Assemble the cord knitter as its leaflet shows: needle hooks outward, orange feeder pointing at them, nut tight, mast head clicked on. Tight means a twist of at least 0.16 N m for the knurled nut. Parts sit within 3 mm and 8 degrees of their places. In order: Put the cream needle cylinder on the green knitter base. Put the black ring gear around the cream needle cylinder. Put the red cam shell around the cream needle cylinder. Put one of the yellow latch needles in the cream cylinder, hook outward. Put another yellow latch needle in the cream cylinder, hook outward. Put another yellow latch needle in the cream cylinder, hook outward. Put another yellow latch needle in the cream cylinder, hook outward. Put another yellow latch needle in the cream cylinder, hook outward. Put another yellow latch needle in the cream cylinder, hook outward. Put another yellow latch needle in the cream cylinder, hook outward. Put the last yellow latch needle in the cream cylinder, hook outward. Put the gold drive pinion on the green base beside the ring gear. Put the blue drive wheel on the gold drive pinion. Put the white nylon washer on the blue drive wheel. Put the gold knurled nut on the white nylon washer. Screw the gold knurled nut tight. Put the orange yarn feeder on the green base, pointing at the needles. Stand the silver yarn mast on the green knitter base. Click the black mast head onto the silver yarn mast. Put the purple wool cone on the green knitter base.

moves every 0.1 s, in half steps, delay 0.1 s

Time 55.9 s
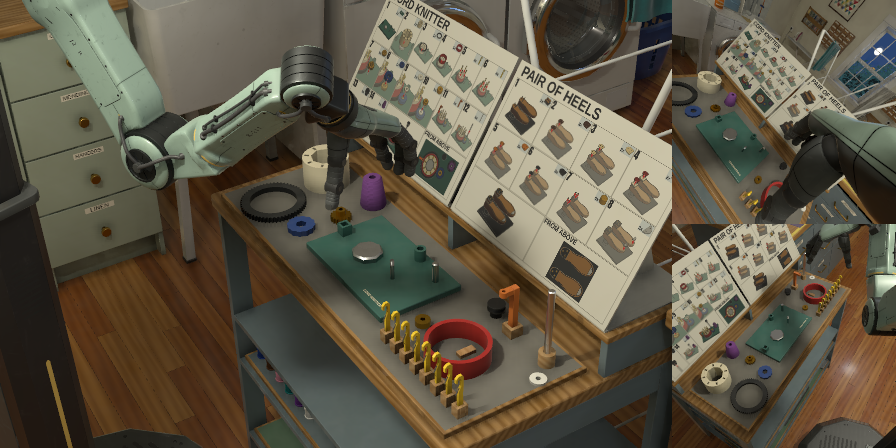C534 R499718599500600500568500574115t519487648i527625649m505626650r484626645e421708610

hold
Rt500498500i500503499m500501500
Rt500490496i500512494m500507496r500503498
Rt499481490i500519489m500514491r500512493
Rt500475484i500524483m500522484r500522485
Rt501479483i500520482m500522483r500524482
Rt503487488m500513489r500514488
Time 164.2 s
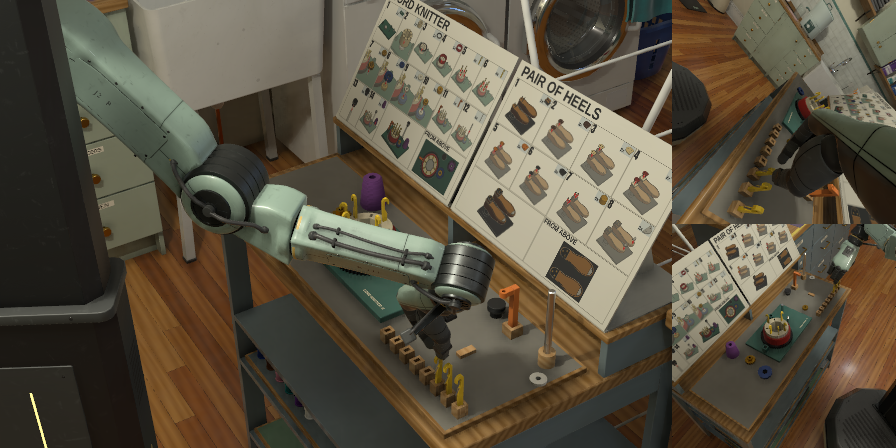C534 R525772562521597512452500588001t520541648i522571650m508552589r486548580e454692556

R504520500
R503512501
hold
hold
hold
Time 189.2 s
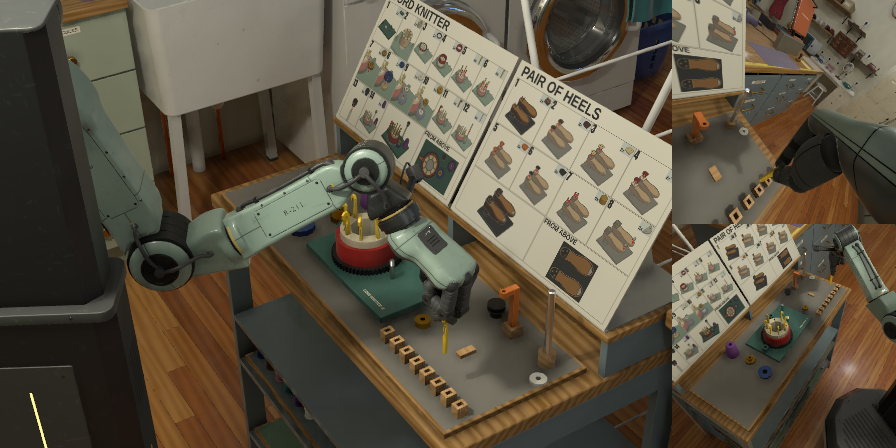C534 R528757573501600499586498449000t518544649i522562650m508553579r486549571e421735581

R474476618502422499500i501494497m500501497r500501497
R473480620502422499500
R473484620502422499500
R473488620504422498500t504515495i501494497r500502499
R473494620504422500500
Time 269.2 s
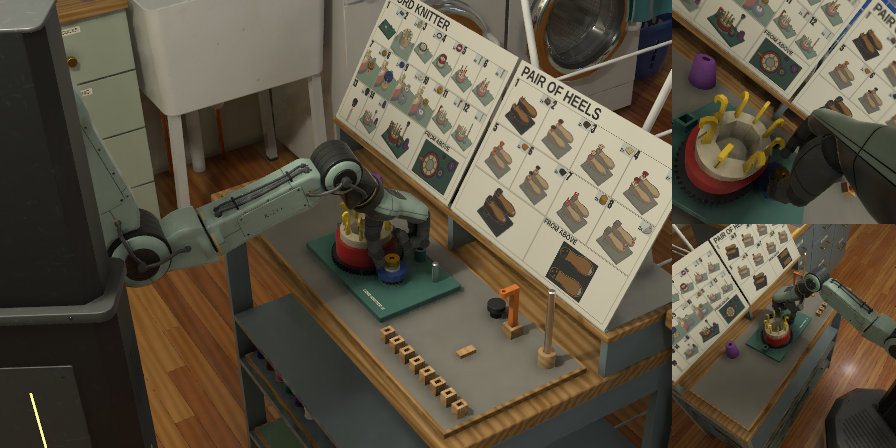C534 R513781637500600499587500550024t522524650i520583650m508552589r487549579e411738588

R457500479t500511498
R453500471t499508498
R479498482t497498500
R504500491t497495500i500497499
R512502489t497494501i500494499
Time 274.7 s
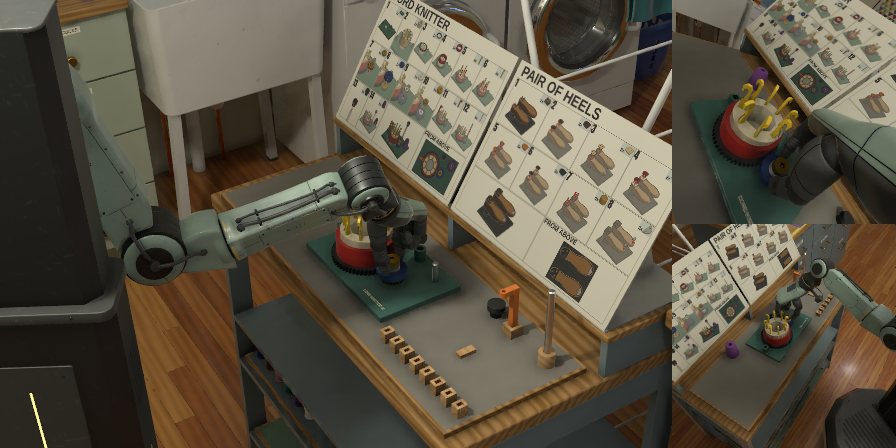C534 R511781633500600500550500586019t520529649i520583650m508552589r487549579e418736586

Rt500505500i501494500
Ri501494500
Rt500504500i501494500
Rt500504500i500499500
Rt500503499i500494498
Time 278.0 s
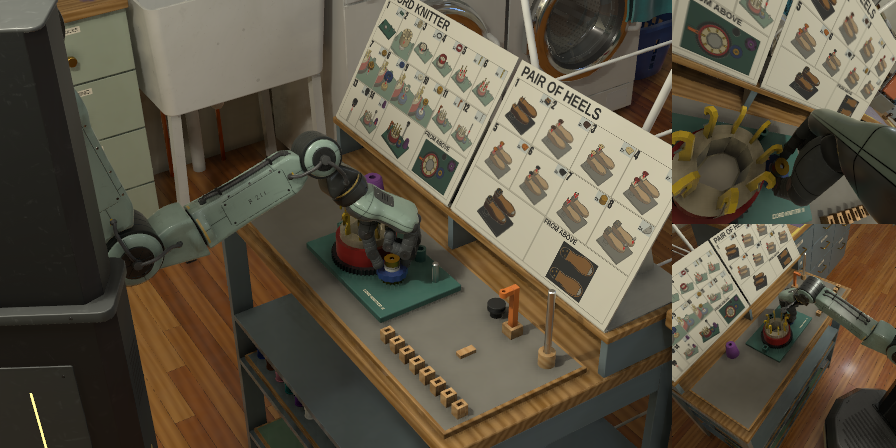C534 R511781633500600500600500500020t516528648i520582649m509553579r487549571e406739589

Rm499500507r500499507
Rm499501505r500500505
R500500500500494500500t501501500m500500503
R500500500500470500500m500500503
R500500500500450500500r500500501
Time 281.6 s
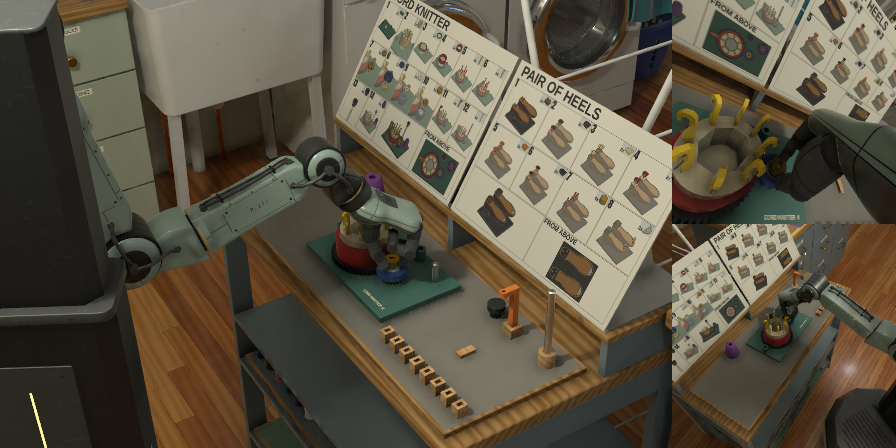C534 R512781632500600501600500505007t514538648i521573649m508554576r487551568e406739588

Rt512516495
Rt514516496
Rt515516496i502486496
Rt512512497i502489497
Rt504504499i500496499
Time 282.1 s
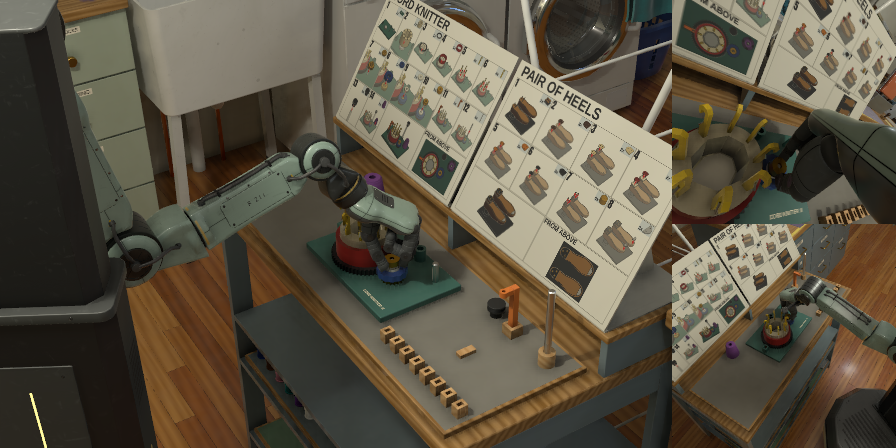C534 R512781632501600500600499500007t512538647i521573650m508554576r487552568e406739589

Rt500499500i500500499
hold
Rt502499500i500500499
Rt502499500i499500500
Rt502498500i500502500
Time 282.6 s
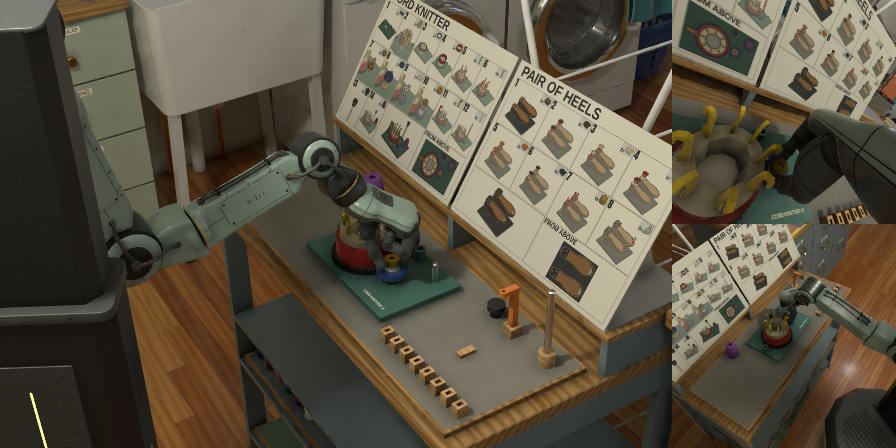C534 R511781633501600500600499499011t511534647i521576650m508554576r487552568e406739589

Rt504494500i499507500m500498503r500498503
Rt507493501i499509500m500499505r500499506
Rt506495501i499506500m500499509r500499506
Rt504499501m500499509r500499507
R500488500m500500507r500498505
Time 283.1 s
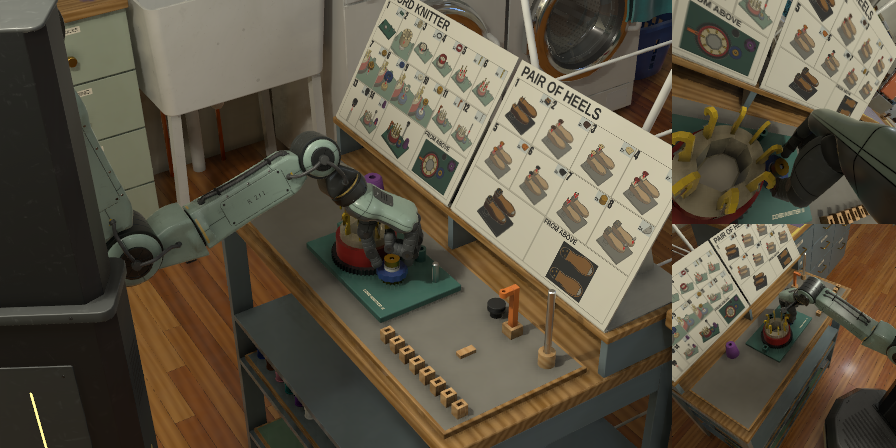C534 R511781633500600500600500499021t518528648i520584650m508552584r487550575e406739589

R500476500m500499504r500498505
R500472500m500500503
R498476501499500503500
R500486500
R500496500
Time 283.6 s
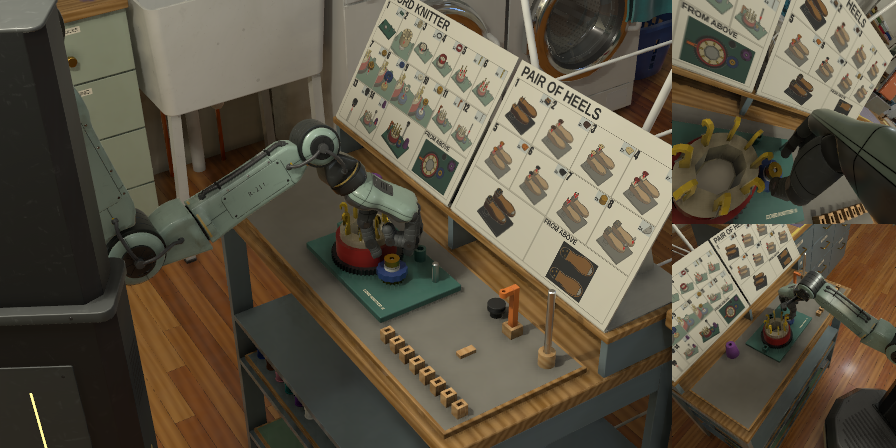C534 R511775633500600500600500499020t519529649i520584650m508552589r487548580e407738590

Rt501500500
hold
R504498498500502500500t501502500
R519494485500512500500t500505500i500497500
R540490468500524500500
R562484451500538500500i501497500
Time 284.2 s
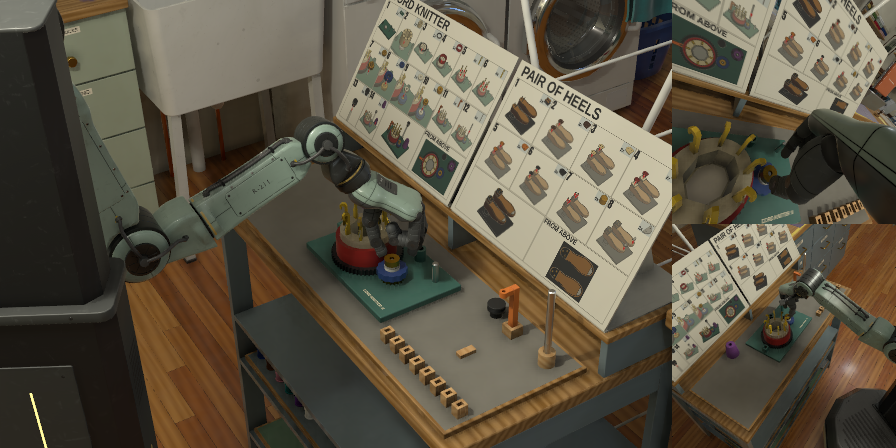C534 R516774630499600500599501490016t520532649i520583650m508552589r487548580e411737591

R581478439500550500500i500496500
R590474430500558500500t500503499i500498500
R593472428499560498500t501512497i501490498m500501497r500501497
R595472427497558499500t500499500i500499500m500501500r500501500
R592474426497558499500t500502500i500496500
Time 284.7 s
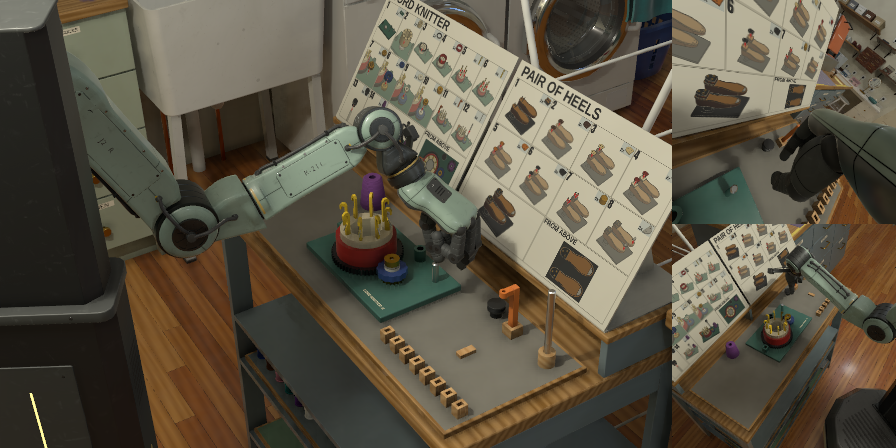C534 R540767612499600501581501441005t520540647i521575649m508553588r487549578e434727596

R581476435497552499500t499494501i499504501r500499502
R572478444499546498500t500497501
R558488456499538498500
R541504467497526499500
R522510482497514499500t500499500
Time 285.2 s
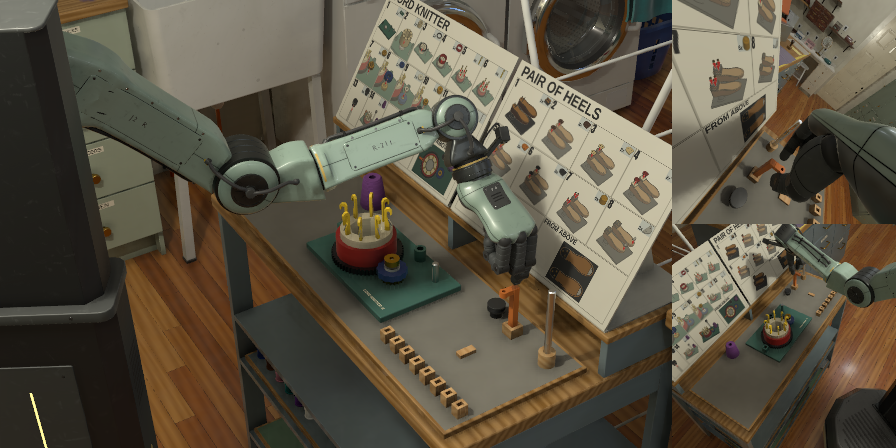C534 R558764597499600500552501415013t520534649i520579650m508553589r487548580e456711598

R508506494499506498500
hold
hold
hold
R500516500500496500500
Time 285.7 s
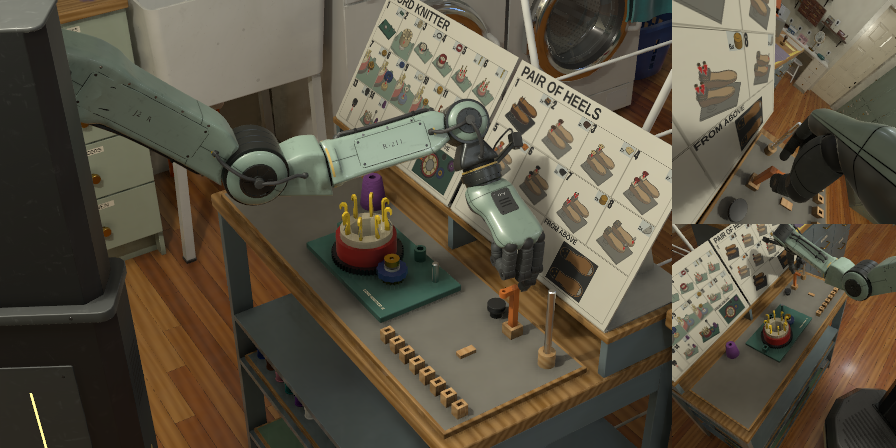C534 R560765597500600500550500413013t519533649i520579650m508553589r487548580e458709598

R500532500500494500500
R500534500
R500524500
R500512500
hold
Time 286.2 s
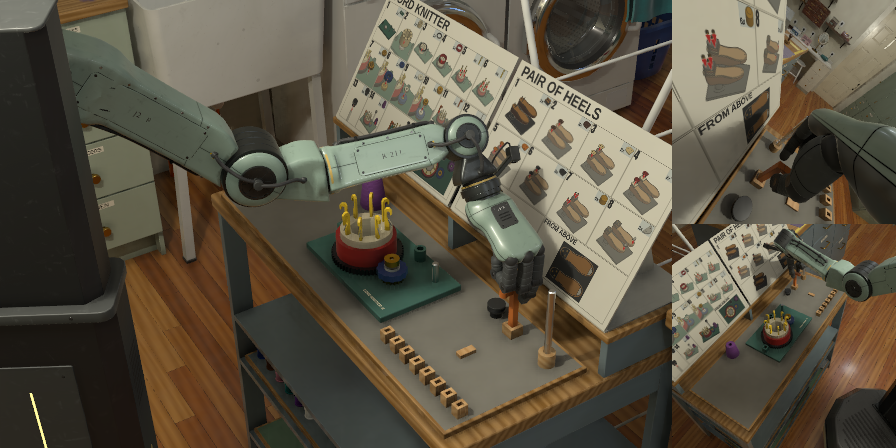C534 R560772597500600500552500415013t519533649i520579650m508553589r487548580e457710598

hold
hold
Rt500504500i500498500
Rt500505500i500496500
Rt500505500
Rt500504500i501496500
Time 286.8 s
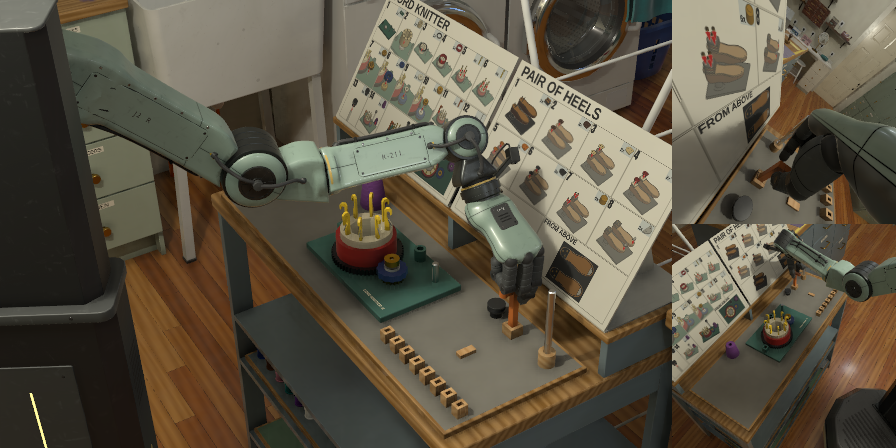C534 R560772597500600500552500415007t520538649i521576650m508553589r487548580e457710598

Rt500504500i501496500
Rt500504500i501496500
Rt500504500i500496500
Rt500504500i500496500
Rt500501500i499500500
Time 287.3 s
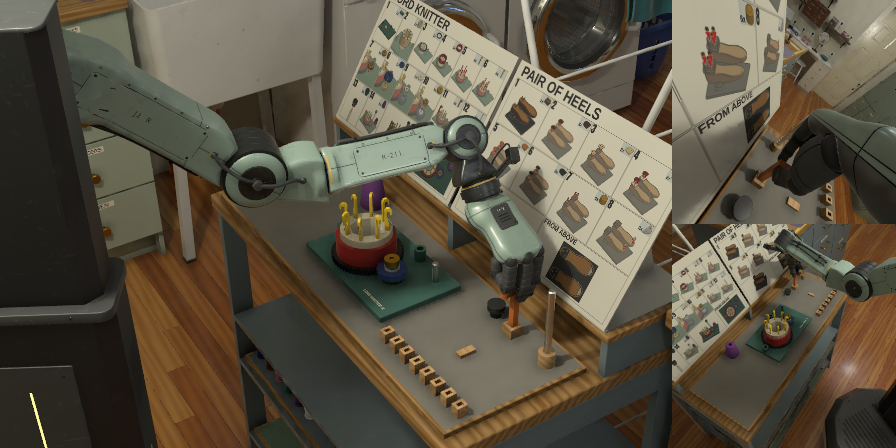C534 R560772597500600500552500415000t520542649i521571650m508553589r487548580e457710598

Rt500504499i500496499m500500499r500500499
Rt501508497i501493497m500500496r500500496
Rt501509497i502490497
Rm500500496r500500496
Rt501510497m500500496r500500497
Ri501491497m500500496r500500497
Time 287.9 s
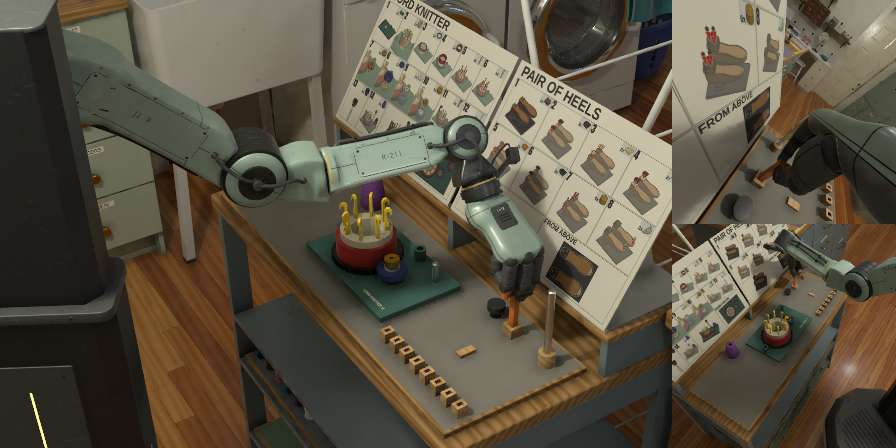C534 R560772597500600500552500415000t520544648i522570650m508553585r487548575e457710598

Rm500500496r500500497
Rm500500496r500501497
R498488501
R498466501m500500497r500501497
R491446509500494500500
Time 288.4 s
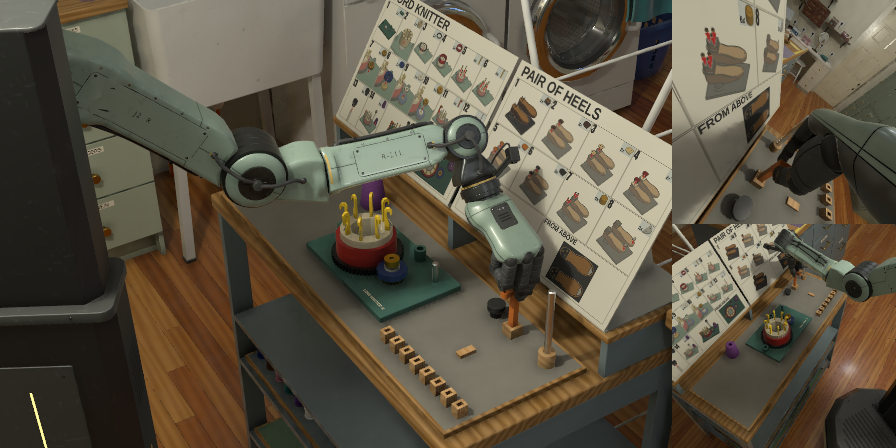C534 R560770597500600500552500415000t519544648i521570650m508553579r487549571e457710598

R480432522500486500500m500501497r500501498
R469426532500482500500
R461420541501476502500r500502499
R454416549499472503500
R446418560499466503500
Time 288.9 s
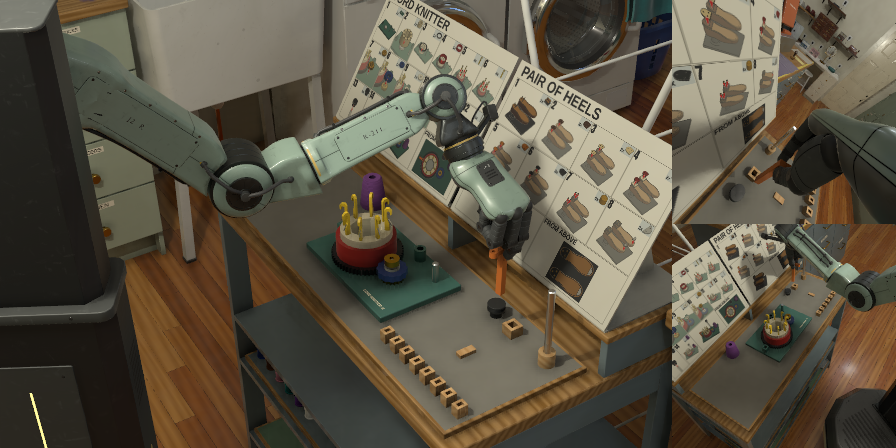C534 R552750604501600500565500424000t519544648i521570650m509554576r487551568e449717600

R436424572501460502500
R427434579501454502500
R422442584499452503500
R420456588499450503500
R419468590500448504500
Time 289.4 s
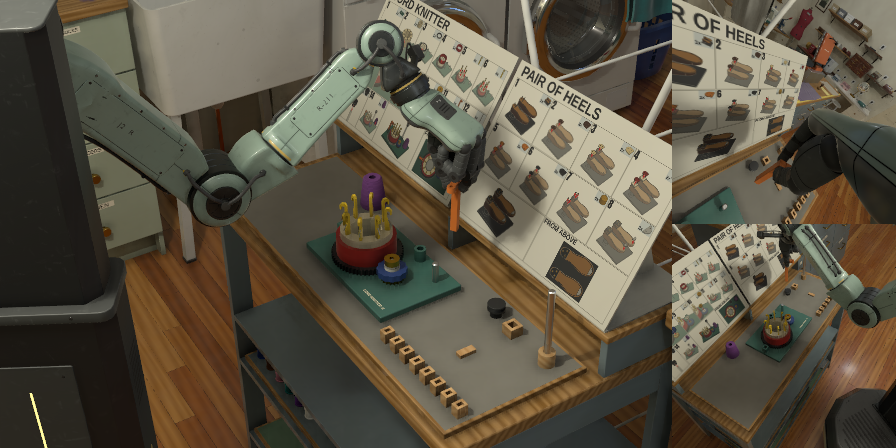C534 R533731625501600500590499456000t519544648i521570650m509554575r487552568e438723604

R415480592500446504500
R414490595502444504500
R413500596502444504500
R413506596501446502500
R414512595501446502500
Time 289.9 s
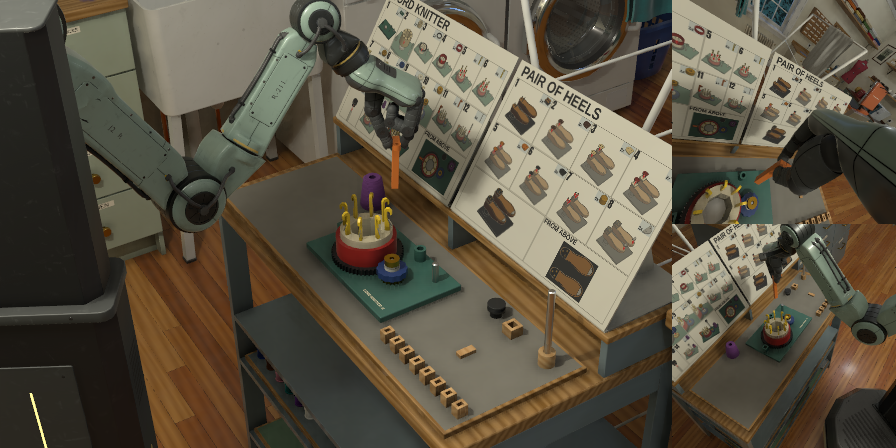C534 R509727650500600499600500506000t519544648i521570650m509554575r487552568e426728608

R415518592502446504500
R431550575502456504500
R452584555501468502500
R473608530501482502500
R489616510
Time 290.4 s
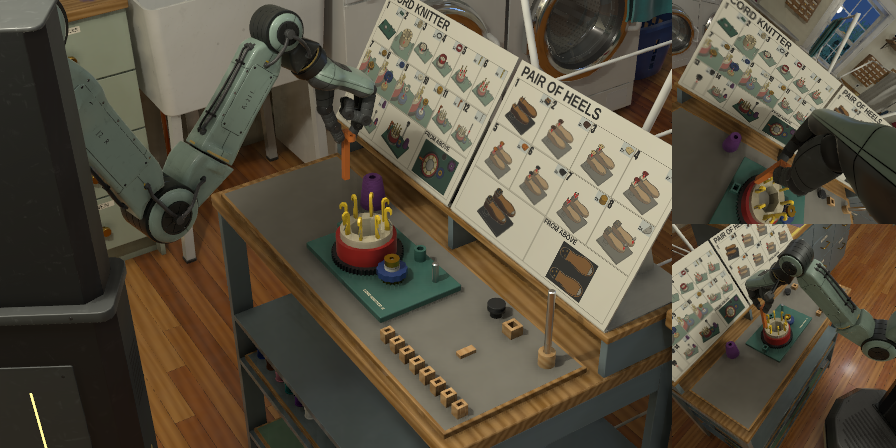C534 R491741669499600498590502544000t519544648i521570650m509554575r487552568e414734604

R498600501
R499572498
R499540498
R500516500
hold
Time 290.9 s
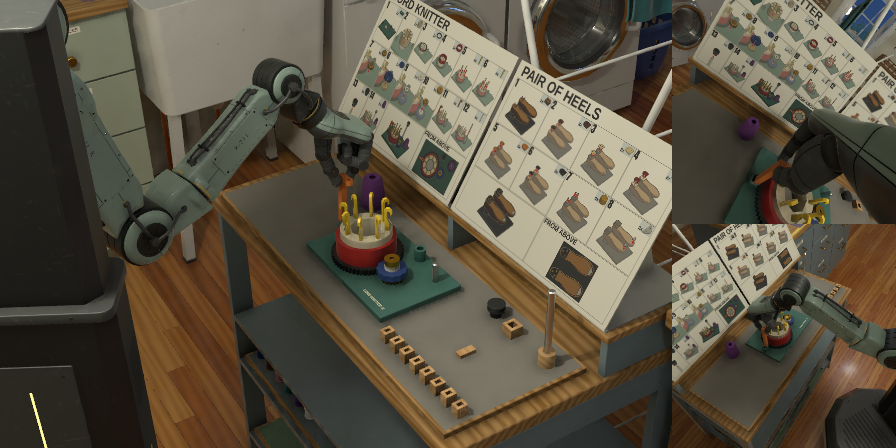C534 R490760670499600499589502545000t519544648i521570650m509554575r487552568e408737599

hold
R498506501504500495500
R496510500506500490500
R496508500
R498504501
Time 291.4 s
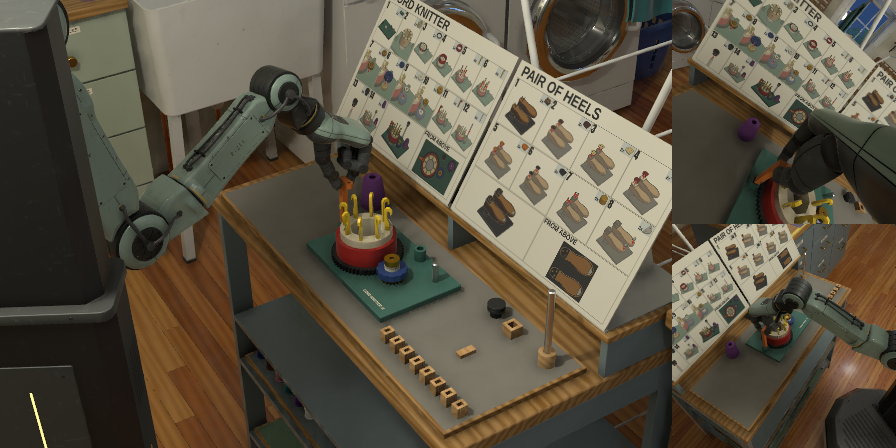C534 R490762670503600501589497545000t519544648i521570650m509554575r487552568e405738597

R500506500
R500508500
R500508500
R500506500
R500504500
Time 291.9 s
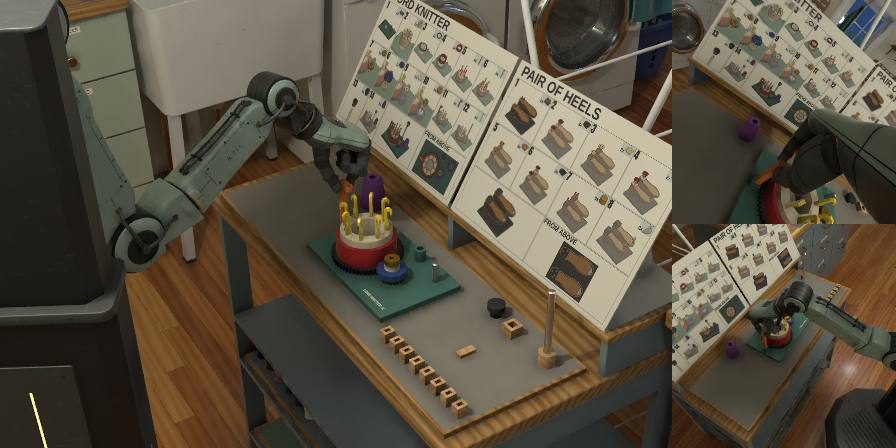C534 R490764670503600502589497545000t519544648i521570650m509554575r487552568e405738596

hold
hold
hold
R497510499
R497520499
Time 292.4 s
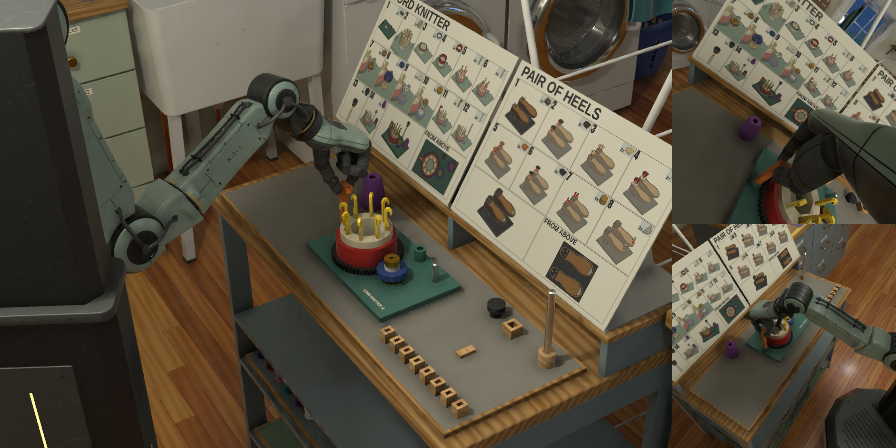C534 R490765670503600502589497545000t519544648i521570650m509554575r487552568e404738596

R500520500
R500514500
R500506500
R500502500
hold
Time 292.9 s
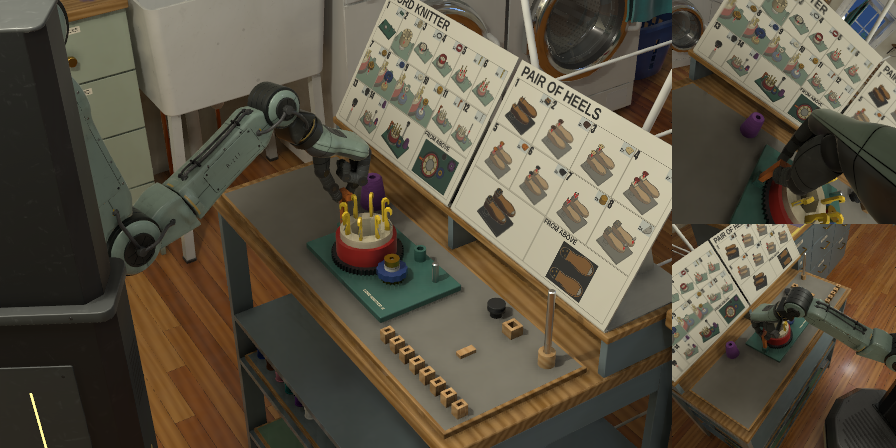C534 R490768670503600502589497545000t519543648i522570650m509554575r487552568e404738595

hold
Rt501505499i501495499
Rt500499500i500499500
Ri500501500
hold
Rt500499500i500501500
Ri499501500
Rt500495500i499505500m500500501r500500501
Rt501492500i499508500m500500502r500498505
Ri499506500m500498508r500499506
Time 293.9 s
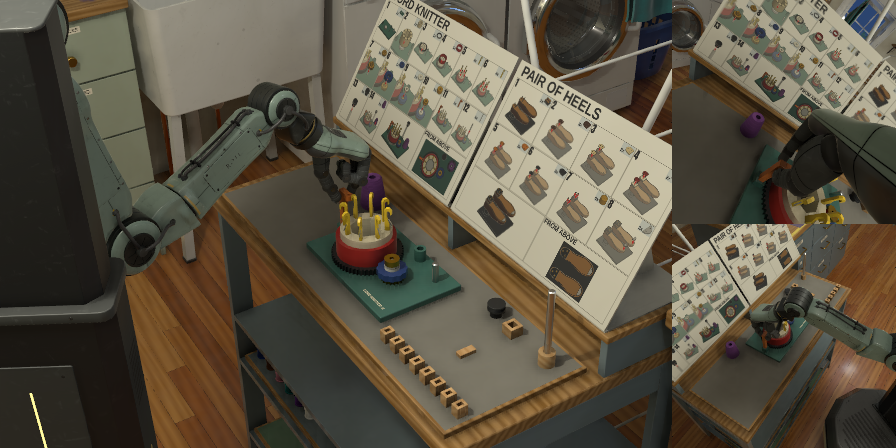C534 R490768670503600502589497545006t519539649i521574650m509554576r487551569e404738595

Rm500499505r500499506
Rt500499500m499499508r500499506
Rm499500506r500498505
R501486497m500500506r500499504
R503462494m500500503
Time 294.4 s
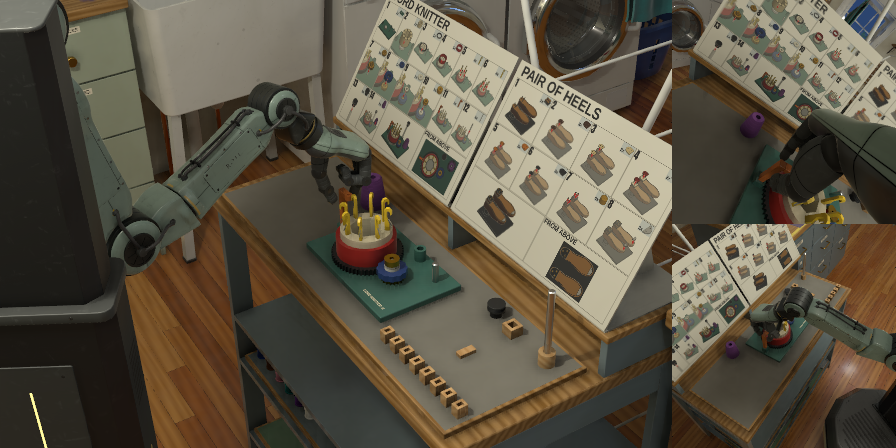C534 R490768670503600502589497545013t520534649i520579650m508552586r487549578e404738595

R515446472m500500502
R532446433
R545452406499498503500m500500501
R551458396
R555466394498498501500
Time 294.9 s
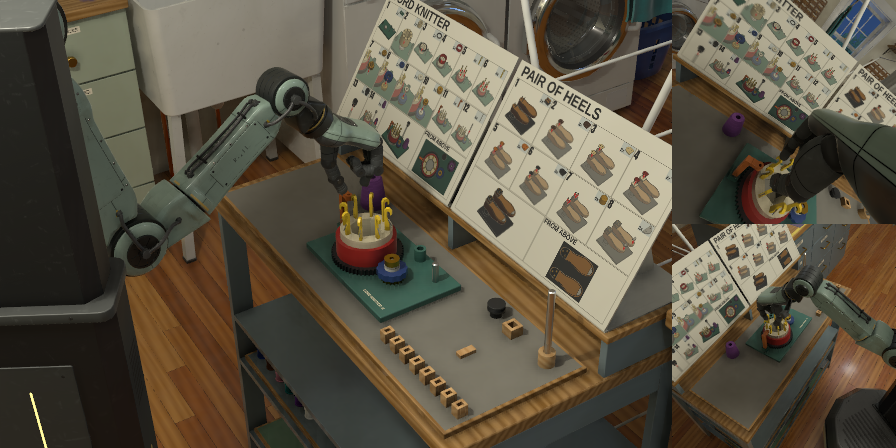C534 R498755654502600502589497546013t520534649i520579650m508552589r487549580e409738593

R556474391498498501500
R557480393
R561482393498498501500
R567486396
R576490403
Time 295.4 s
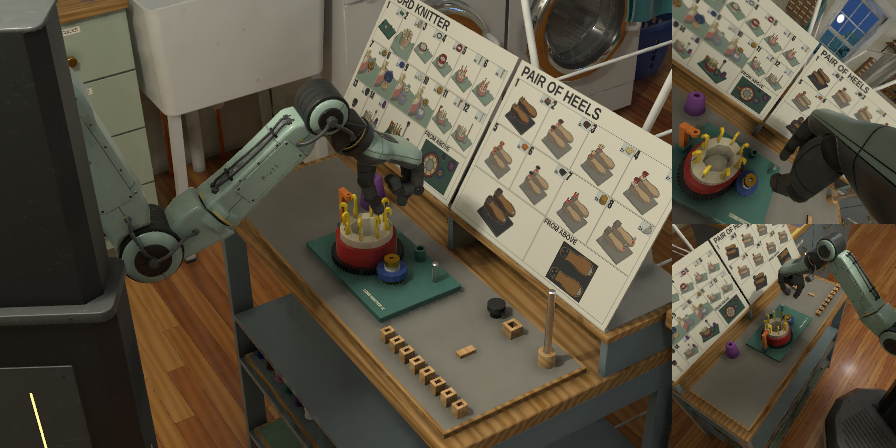C534 R515748625501600502588498548012t520534649i520579650m508552589r487549580e420735586

R584494410498500501500
R591498416498498501500
R596502420
R598504424
R597504426497500499500
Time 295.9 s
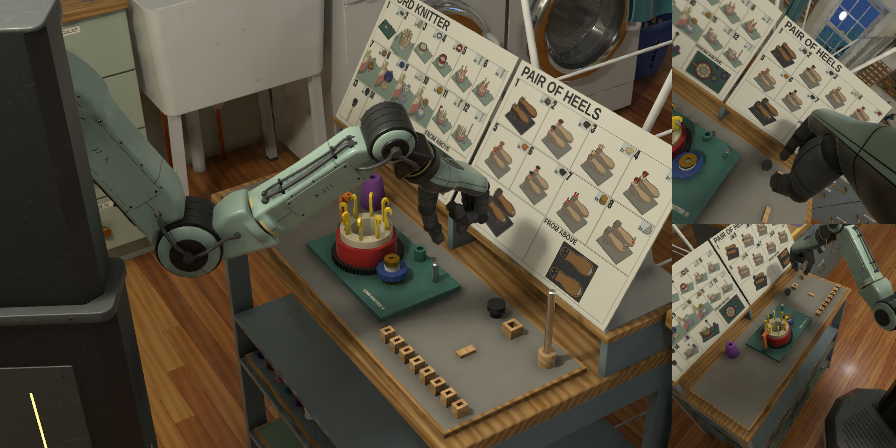C534 R540748601500600501587500549012t520534649i520579650m508552589r487549580e440726579

R595504427497498499500
R591506432
R583508438
R574510447
R555516459498500496500
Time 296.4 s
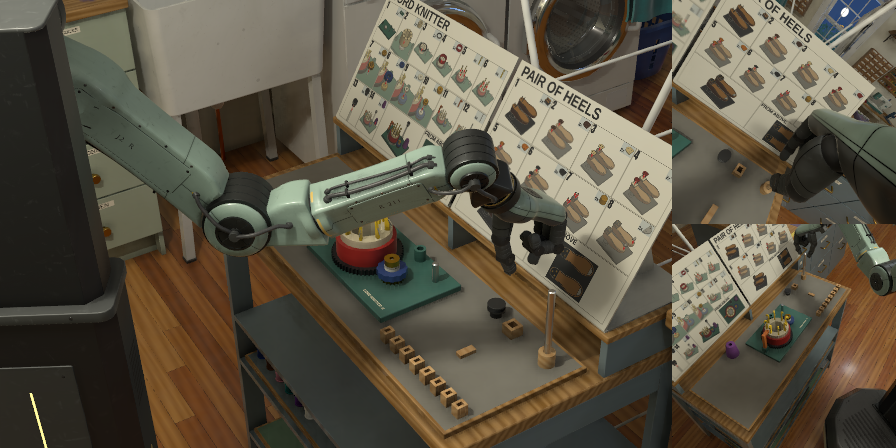C534 R564750582499600500587501550012t520534649i520579650m508552589r487549580e460709570

R534524475
R517518489
hold
hold
hold
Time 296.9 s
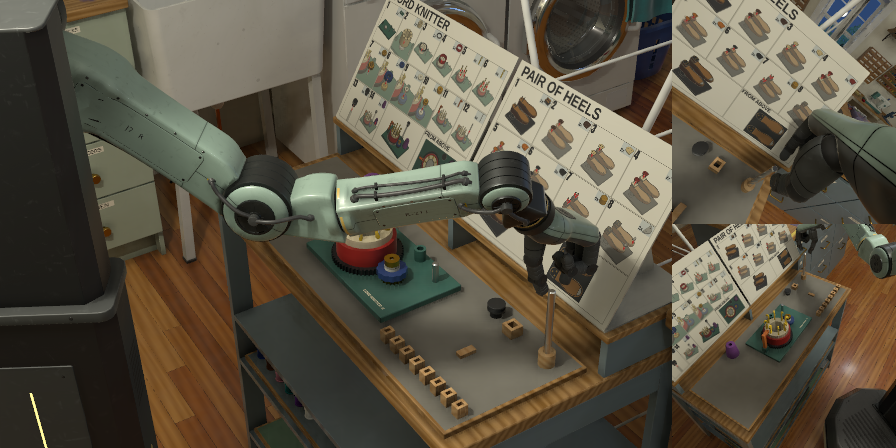C534 R571753577500600500586500550012t520534649i520579650m508552589r487549580e463705569

R499502503500500500500
hold
R500508500
R498524501
R498536501
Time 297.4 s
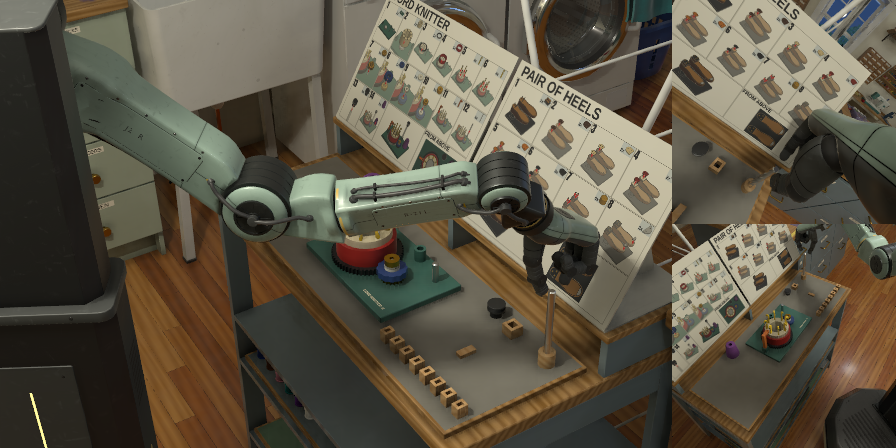C534 R571755577500600500586500550012t520534649i520579650m508552589r487549580e463706569

R500534500
R500524500
R500512500
hold
hold
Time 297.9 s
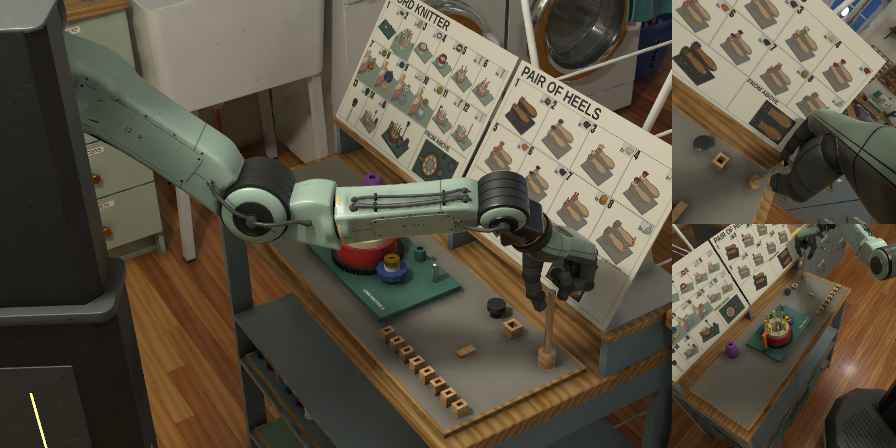C534 R571761577500600500586500550012t520534649i520579650m508552589r487549580e462706569

Rt500501500i500499500
Rt500505500i501495500
hold
Rt500504500i501495500
Rt500504500i500495500
Rt500504500i500495500
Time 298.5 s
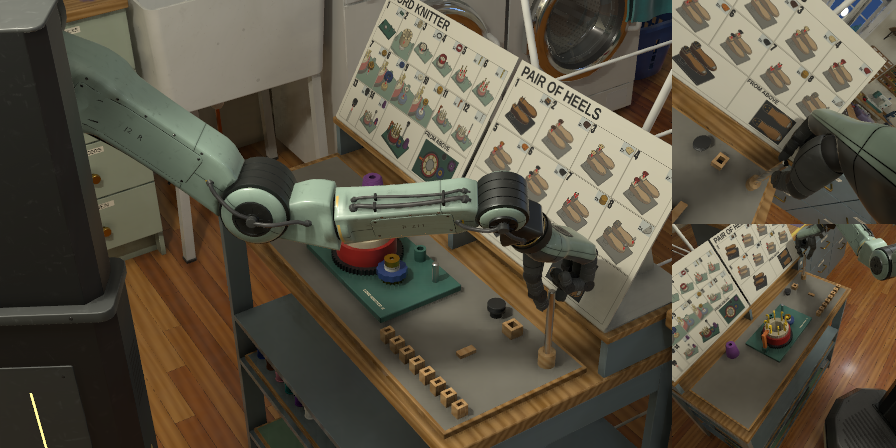C534 R571761577500600500586500550005t520539649i521574650m508552589r487549580e462706569

Rt499504500i500495500
Rt500504500i501495500
Rt500502499i500497499
Rt501508497i501491497m500500498r500500497
Rt502514495i503486494m500500496r500500496
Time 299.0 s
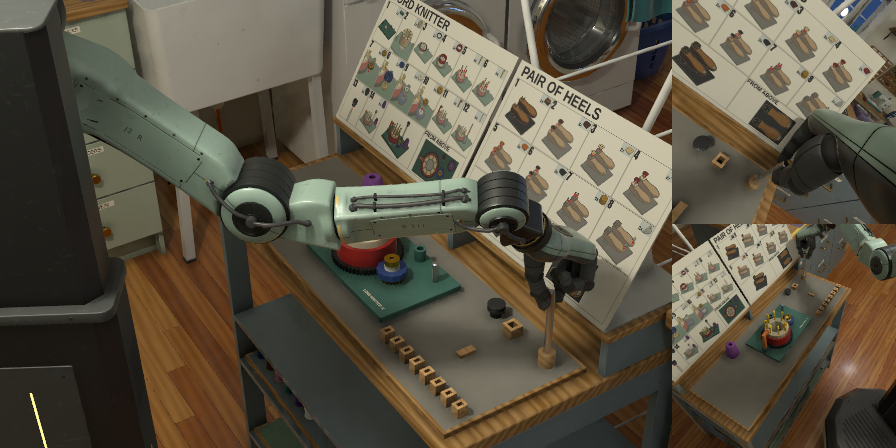C534 R571761577500600500586500550000t519541649i521569651m508552589r487549580e462706569

Rt502515495
Ri502486495m500500496r500500497
Rm500500496r500500497
Rm500500496r500500497
Rm500500496r500501497
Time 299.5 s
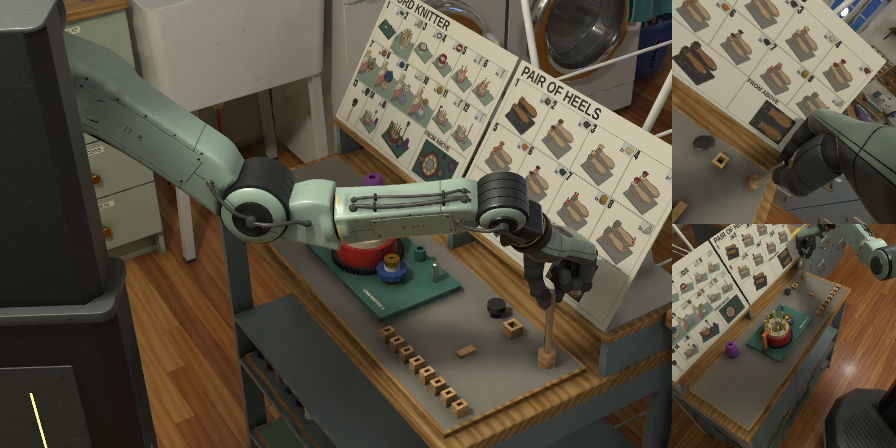C534 R571761577500600500586500550000t520543648i522568650m508552583r487549574e462706569

Rm500500496r500501497
R498496501
R498478501m500500497r500501497
R497460504
R484450522m500501498r500501498
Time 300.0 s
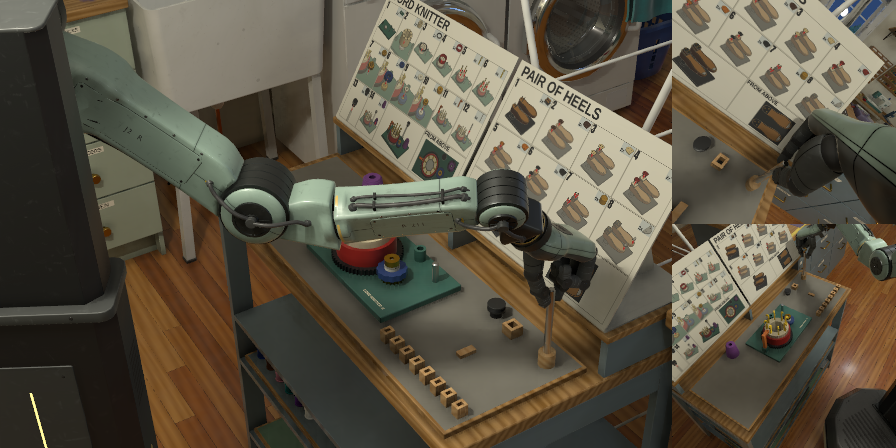C534 R571758578500600500586500550000t520543648i522568650m508553578r487550569e462706569

R469452548
R450462576
R437472599
R428482608502500499500
R428488608
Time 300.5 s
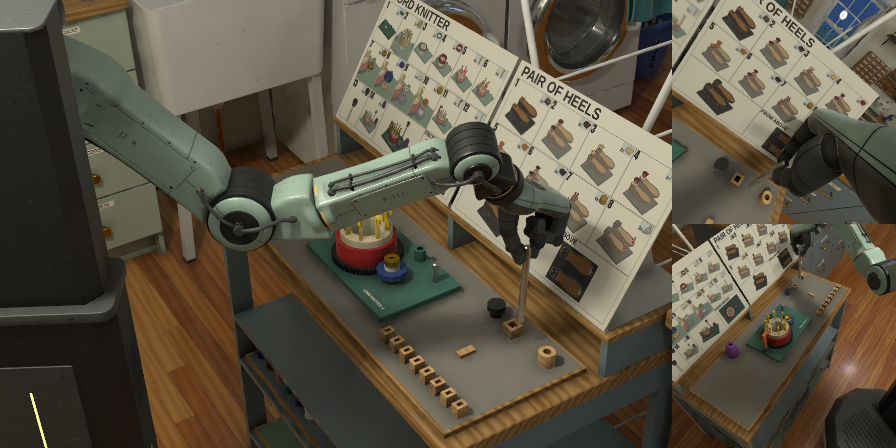C534 R559747596501600500587499550000t520543648i522568650m508553576r487551568e451718579

R428492608
R429494610501498502500
R429498610
R429500610
R430500607
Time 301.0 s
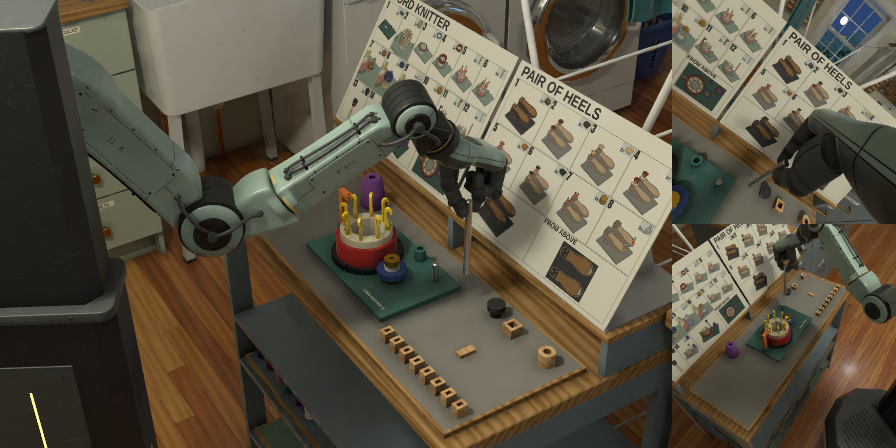C534 R539746625502600500586498550000t520543648i522568650m508553576r487551568e437727591

R434500603502500499500
R447504580
R465508553
R483506527
hold
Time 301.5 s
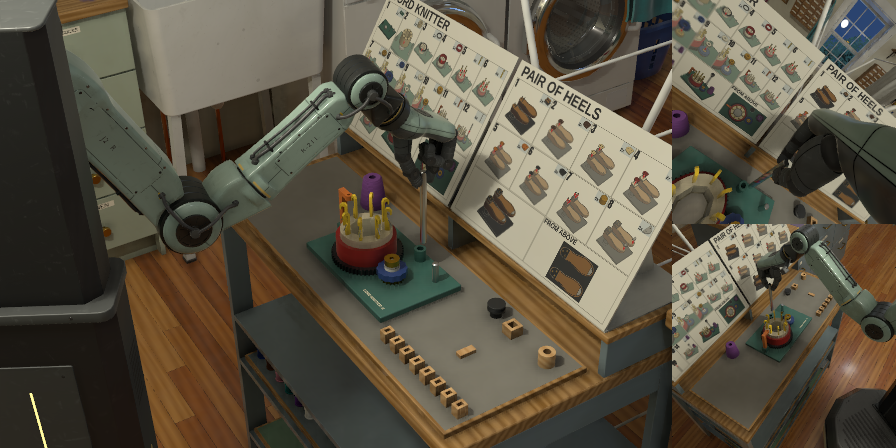C534 R525747647503600501586497550000t520543648i522568650m508553576r487551568e429730597

hold
hold
R498504501
R498510501
R499512503
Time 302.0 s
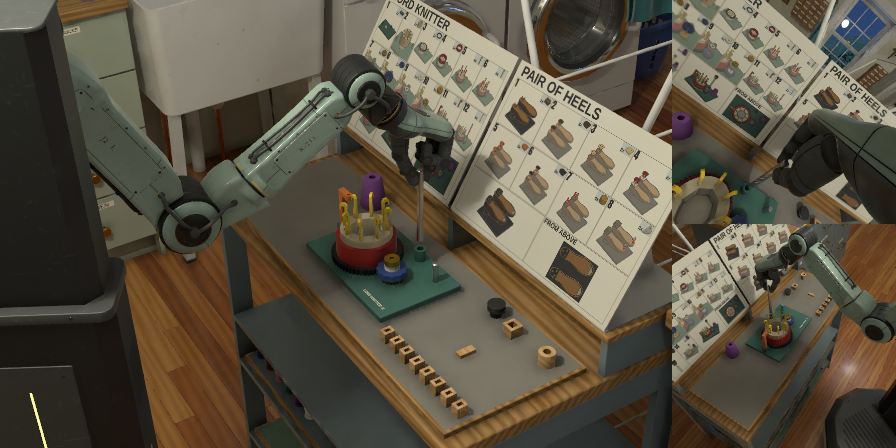C534 R524748647502600501586498550000t520543648i522568650m508553576r487551568e429730597

R501510502
hold
hold
hold
R498504501
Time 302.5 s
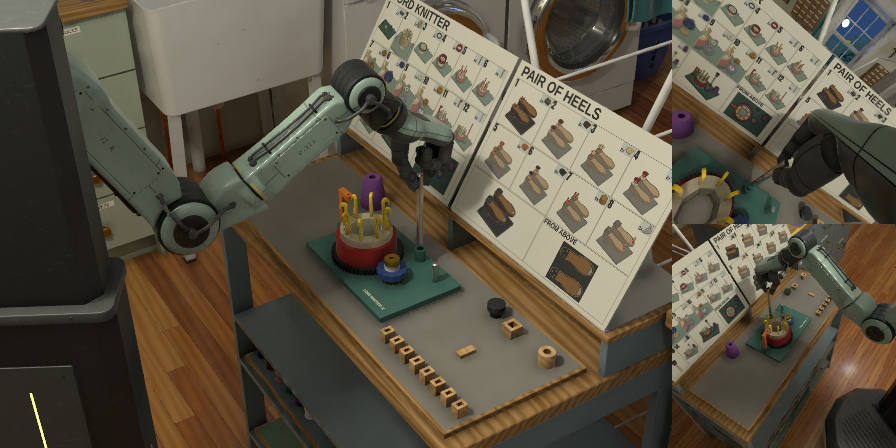C534 R525749648502600501586498550000t520543648i522568650m508553576r487551568e428730597

R498508501
R500508500
R500508500
R499508498
R499506498
